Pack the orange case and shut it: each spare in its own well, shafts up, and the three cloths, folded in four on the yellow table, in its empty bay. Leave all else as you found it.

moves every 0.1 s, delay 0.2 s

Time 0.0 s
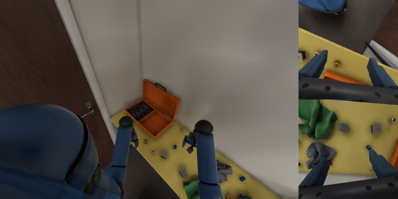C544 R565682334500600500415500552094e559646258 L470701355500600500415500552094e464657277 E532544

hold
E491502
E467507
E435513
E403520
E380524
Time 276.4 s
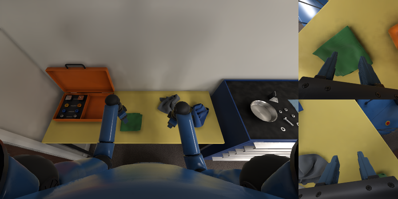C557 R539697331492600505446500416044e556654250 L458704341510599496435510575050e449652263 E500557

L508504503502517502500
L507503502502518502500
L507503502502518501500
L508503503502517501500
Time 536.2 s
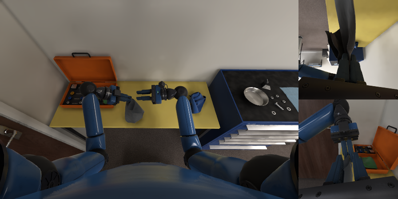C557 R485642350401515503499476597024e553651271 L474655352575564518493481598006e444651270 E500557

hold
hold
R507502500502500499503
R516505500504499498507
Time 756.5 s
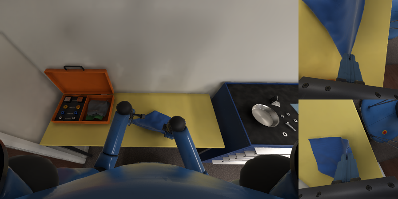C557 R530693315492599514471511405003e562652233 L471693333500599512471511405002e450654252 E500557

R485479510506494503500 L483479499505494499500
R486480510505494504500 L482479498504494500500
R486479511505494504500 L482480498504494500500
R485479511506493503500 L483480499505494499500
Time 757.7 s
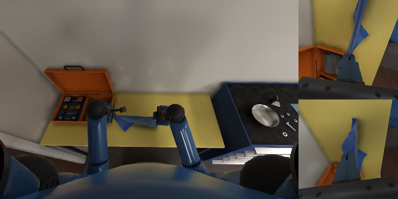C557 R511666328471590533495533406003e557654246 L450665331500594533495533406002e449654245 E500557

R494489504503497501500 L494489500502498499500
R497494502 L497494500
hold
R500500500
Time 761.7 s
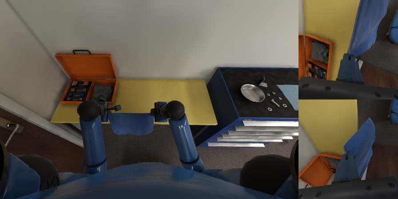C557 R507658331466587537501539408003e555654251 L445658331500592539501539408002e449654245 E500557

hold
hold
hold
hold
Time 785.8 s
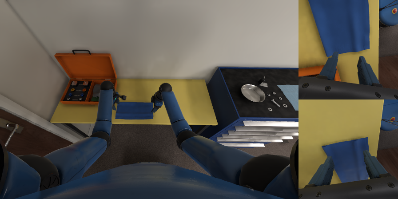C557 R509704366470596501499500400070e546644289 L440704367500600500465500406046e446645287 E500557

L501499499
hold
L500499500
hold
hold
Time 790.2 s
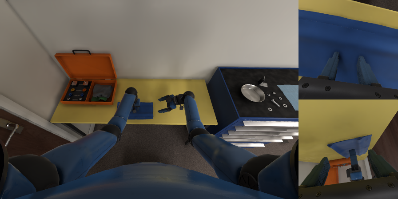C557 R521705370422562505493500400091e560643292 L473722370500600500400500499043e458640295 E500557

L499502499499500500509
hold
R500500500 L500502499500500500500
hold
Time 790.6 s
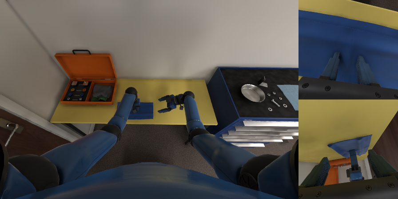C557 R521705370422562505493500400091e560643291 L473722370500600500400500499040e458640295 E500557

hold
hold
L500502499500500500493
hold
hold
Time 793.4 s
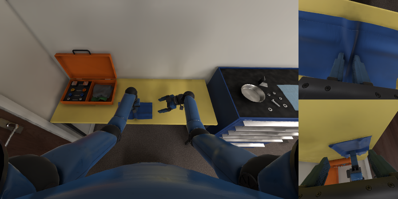C557 R521705370422562505493500400091e560643291 L473721370500600500400500499023e458640294 E500557

L500499500500500500540
L500499500500500500531
hold
L500500500
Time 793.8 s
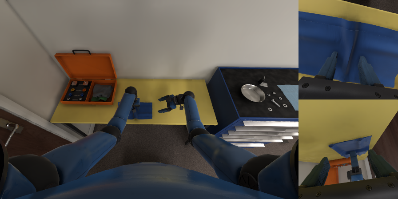C557 R521705370422562505493500400091e560643291 L473719370500600500400500499057e458641293 E500557

hold
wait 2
L500500500
L500503500
L500506500
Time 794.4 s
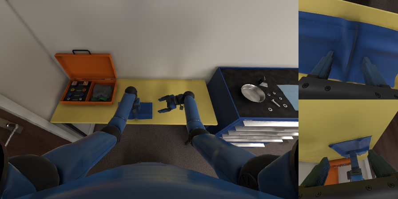C557 R521705369422562505493500400091e560643291 L473719370500600500400500499066e458641293 E500557

L500507500
L500505500
L500503499
hold
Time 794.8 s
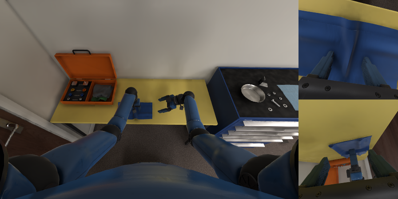C557 R521705369422562505493500400091e560643291 L473722370500600500400500499066e458640294 E500557

hold
L500503499499500500492
hold
hold
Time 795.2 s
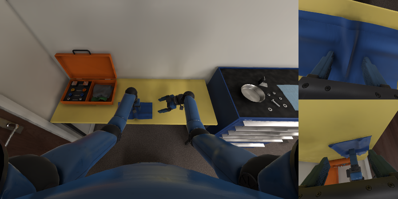C557 R521705370422562505493500400091e560643292 L473722370500600501400500499066e458640295 E500557

hold
L499502499500500500500
hold
hold
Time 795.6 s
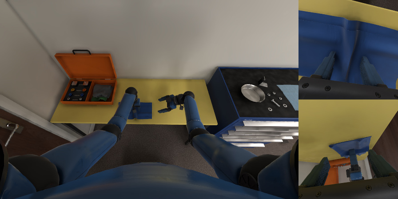C557 R521705370422562505493500400091e560643292 L473722370500600500400500499058e458640295 E500557

R500500500 L500503499500500500494
hold
hold
L500502499499500500494
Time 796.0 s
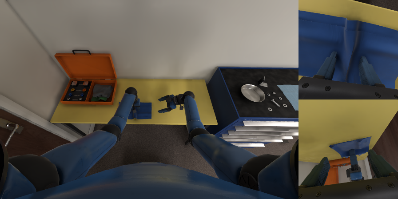C557 R521705370422562505493500400091e560643292 L473722370500600500400500499053e458640295 E500557

hold
L499503499500500500500
hold
L500502499500500500494
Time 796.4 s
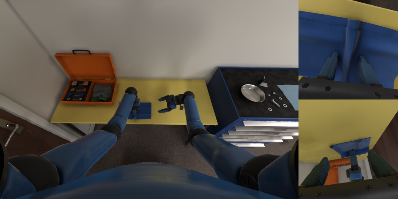C557 R521705370422562505493500400091e560643291 L473722370500600500400500499047e458640295 E500557

hold
hold
hold
L500503499500500500494
hold
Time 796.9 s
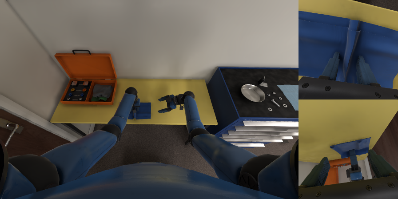C557 R521705370422562505493500400091e560643291 L473722370500600500400500499041e458640295 E500557

hold
L499502499500500500494
hold
hold
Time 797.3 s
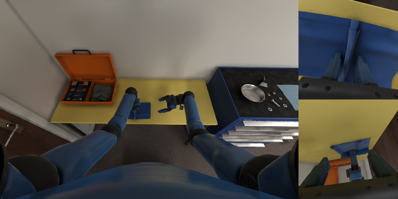C557 R521705370422562505493500400091e560643292 L473722370500600501400500499035e458640295 E500557

hold
L500503499499500500494
hold
hold
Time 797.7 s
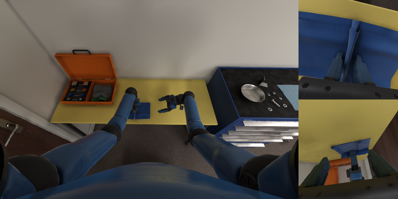C557 R521705370422562505493500400091e560643291 L473722370500600501400500499023e458640295 E500557

hold
L499502499500500500494
hold
hold
hold
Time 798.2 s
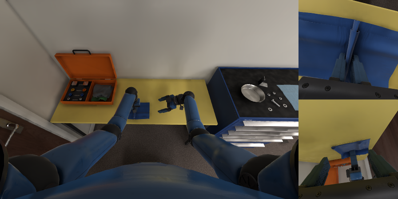C557 R521705370422562505493500400091e560643291 L473722370500600500400500499017e458640295 E500557

L500503499500500500493
hold
hold
hold
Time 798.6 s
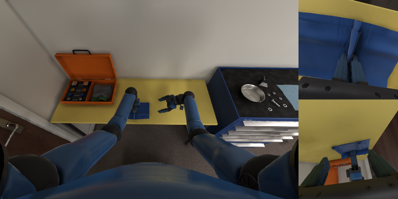C557 R521705370422562505493500400091e560643292 L473722370500600501400500499011e458640295 E500557

L500502499500500500494
L500502499500500500494
hold
hold
hold
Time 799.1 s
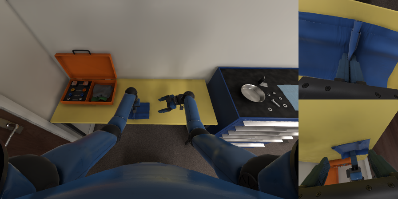C557 R521705370422562505493500400091e560643291 L473722370500600501400500499006e458640295 E500557

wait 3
R496501502 L500495499
R492502504500501501500 L500487499
R490502505501501502500 L500482500
R491502504501501502500 L499479500
R491501504500502502500 L499478500
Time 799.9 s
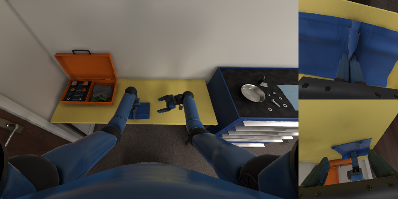C557 R519706370421561506493500400091e560642292 L473719370500600501400500499006e458641293 E500557

R490501504 L500478501499500500500
R491502505500501501500 L500479501
R491502505500502502500 L499479502500502500500
R491502505501502502500 L499479503500505500500
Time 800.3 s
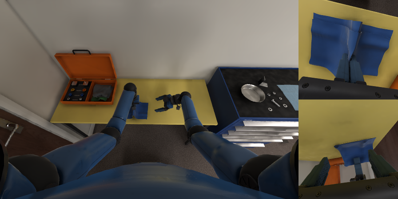C557 R515707372420559507491500400091e558641294 L473709370500600500400500499006e457642292 E500557

R492501504501501502500 L499479504500507500500
R495500502 L499479505500508500500
L499480505499509500500
L498483505500510500500
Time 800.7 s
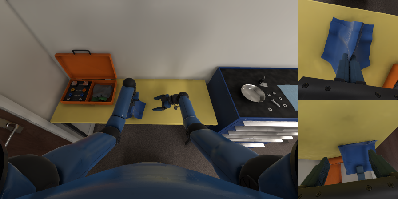C557 R511708374418557509489500401091e557640297 L473701371500600500400500504006e457641293 E500557

L498486506500510500500
L498490506500512501500
L498492507500514501500
L498495506500515500500
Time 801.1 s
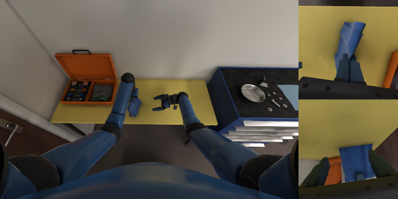C557 R510708375418556510489500401091e557639297 L472693373500600500402500519006e457640295 E500557

L498498506500515500500
L498499507500515500500
L498498507501515500500
L498499507501515500500
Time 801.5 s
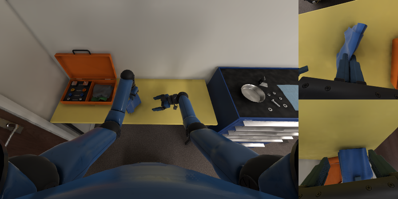C557 R510708375418556510489500401091e557639297 L471690377500600500409500542006e457638298 E500557

L498499507500515501500
L498498507500515501500
L498498507501515500500
L498499506501514500500
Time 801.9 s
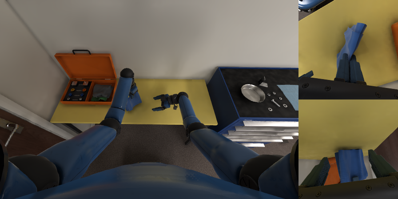C557 R510708375418556510489500401091e557639297 L470690380500600501419499559006e457636301 E500557

L498499507500514500500
L497499507500515500500
L498498507501515500500
L498499506501515501500
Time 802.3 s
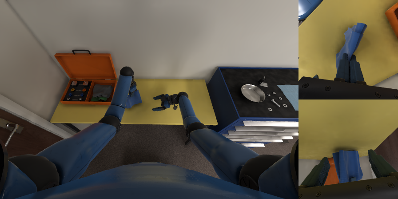C557 R510708375418556510489500401091e557639297 L469690383499600501435499576006e457634303 E500557

L498498507500515501500
L498498507500515500500
L498499507501515500500
L498499507501515500500
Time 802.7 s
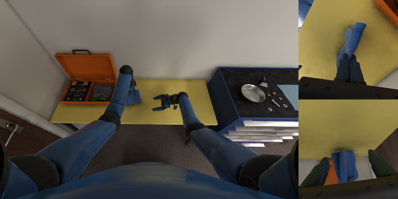C557 R510708375418556510489500401091e557639297 L468689386499600502457498590006e457632306 E500557

L498498507500515500500
L498498507500515500500
L498499506501514500500
L498499505501512501500
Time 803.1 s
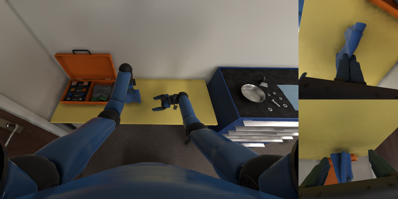C557 R510708375418556510489500401091e557639297 L467689390500600502479498598006e457630309 E500557

L499499504500510501500
L500499503500506500500
hold
hold
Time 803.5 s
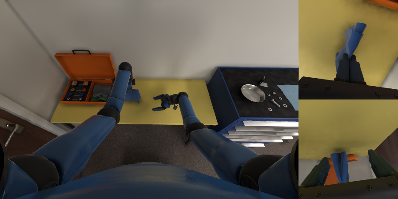C557 R510708375418556510489500401091e557639297 L466688392499600503496497600006e457628311 E500557

hold
hold
hold
hold
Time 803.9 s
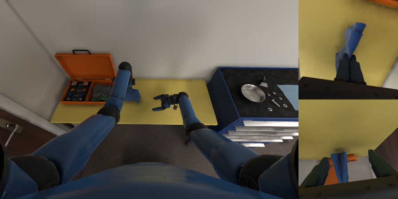C557 R510708375418556510489500401091e557639297 L466688392500600503500497600006e457627311 E500557

R499500497 L500503494501500500500
R499500494500499500500 L499507489502500500500
R498500493 L499509486502500500500
R498499493500499500500 L500509486503500500500
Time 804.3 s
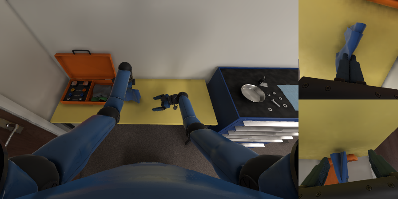C557 R510708375418556510488500401091e557640296 L466688392500600503499497600006e457629310 E500557

R498500493 L500509486504500500500
R498500494500499500500 L500508486505500500500
R498500493 L500507486507501500500
R498500493500499500500 L500506485508501500500
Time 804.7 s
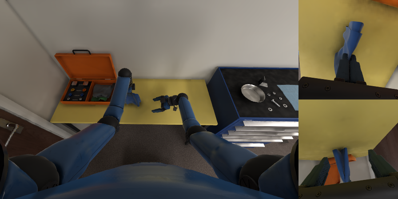C557 R509708371418556508490500401091e557642294 L466693386500600508499492600006e456636301 E500557

R498500493 L500505485509500500500
R498500493500499500500 L500504485509500500500
R499500493 L501504485509500500500
R499500493500499500500 L501505486509500500500
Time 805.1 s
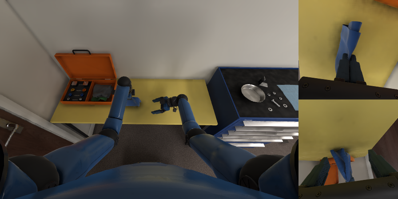C557 R509708368418557507491500400091e557643291 L466696379500598520500480598006e455644288 E500557

R498500493 L500505486509500500500
R498501494500499500500 L499506486509500500500
R499500496 L500507487510500500500
L500508488511500500500
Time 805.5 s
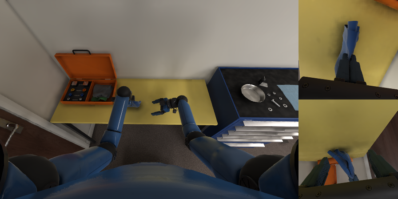C557 R508708365418557506493500400091e556645288 L466698373500594534500466594006e453650274 E500557

L500509489511500500500
L500510489511500500500
L500510489511500500500
L500510489511500500500
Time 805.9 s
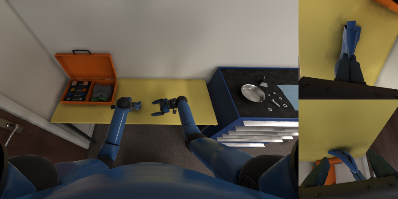C557 R508708364418557505493500400091e556645287 L466701368500589546500454589006e451653261 E500557

R500500500 L500510490512500500500
L500509489512500500500
L500509489512500500500
L500509490511500500500
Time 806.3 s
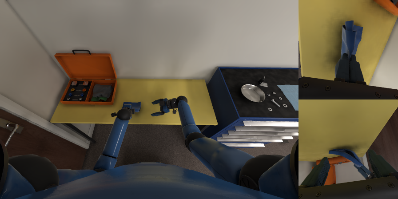C557 R508708364418557505493500400091e556645287 L466706363500578562500438578006e449654248 E500557

L499509491509500500500
L499509492508500500500
L500508492507500500500
L500508492507500500500
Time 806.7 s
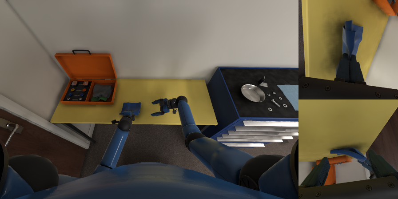C557 R508708365418557505493500400091e556645287 L466710358499567574500426567006e446653239 E500557

L500508492507500500490
L500508492507500500500
L499508492507499500500
L500508493507500500500
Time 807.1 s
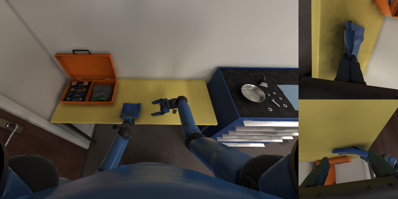C557 R508708364418557505493500400091e556645287 L466714355499560580500420560006e445653235 E500557

L500508493507500500500
L500507493506500500500
L501504495
L500501498501500500500
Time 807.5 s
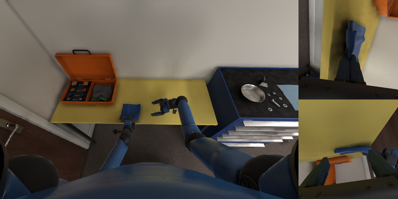C557 R508708364418557505493500400091e556645287 L466718352499550587500413550006e444652233 E500557

hold
hold
hold
hold
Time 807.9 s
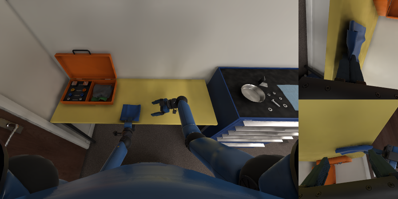C557 R508708364418557505493500400091e556645287 L466719350499547588500412547006e443652233 E500557

hold
hold
hold
L500500501500500500512
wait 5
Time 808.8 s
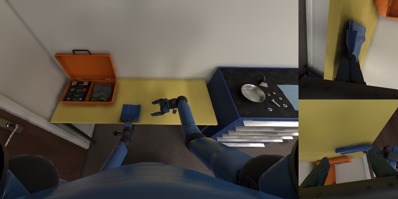C557 R508708364418557505493500400091e556645287 L466719351499547588500412547006e443652233 E500557

hold
hold
L500501495
L500499490
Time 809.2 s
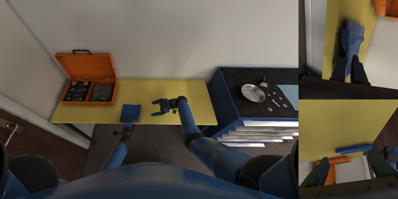C557 R508708365418557505493500400091e556645287 L466718351499547589500411547017e443652233 E500557

L500496487
L500493488
L500492488
L500492488
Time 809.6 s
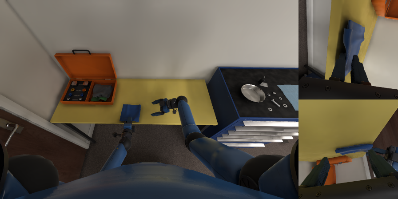C557 R508708364418557505493500400091e556645287 L466717347499547588500412547018e442652230 E500557

L500493490500500500503
L500493494499500500500
L499494497495500500500
L499493502490500500500
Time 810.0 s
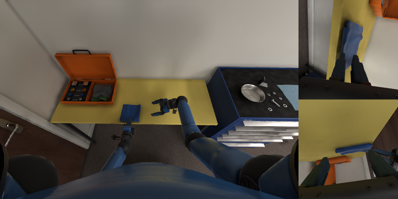C557 R508708364418557505493500400091e556645287 L466714342499548588500412548018e439650225 E500557

L500493505487500500500
L501493507486500500500
L501492508484500500500
L501492508483500500500
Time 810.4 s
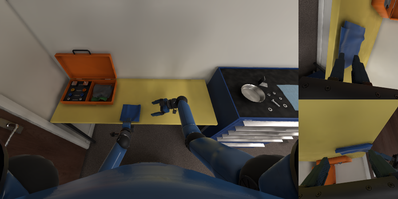C557 R508708365418557505493500400091e556645287 L466711343499561579500421561021e440650225 E500557

L501492508484501500500
L500493509484500500500
L500495511483500500500
L500499513483500500500
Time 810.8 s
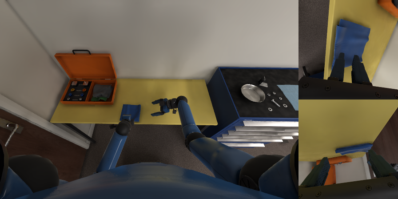C557 R508708364418557505493500400091e556645287 L466707347500578562500438578021e444652232 E500557

L499502515484500500500
L499503516484500500500
L499502517484500500500
L500502516484500500500
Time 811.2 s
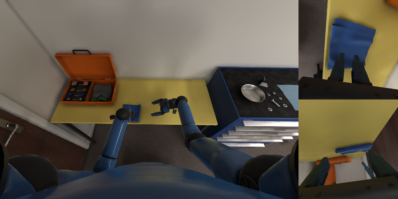C557 R508708364418557506493500400091e556645287 L466707353500591541500459591021e449654248 E500557

L499501516484500500500
L499501516484500500500
L499501515485500500500
L499500512488499500500
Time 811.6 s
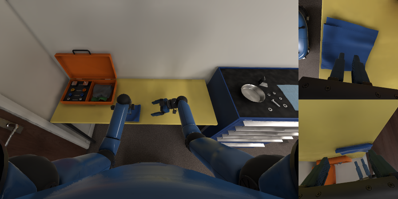C557 R508708364418557506493500400091e556645287 L466708359500598520500480598021e452651269 E500557

L500499508491499500500
L500499503
hold
hold
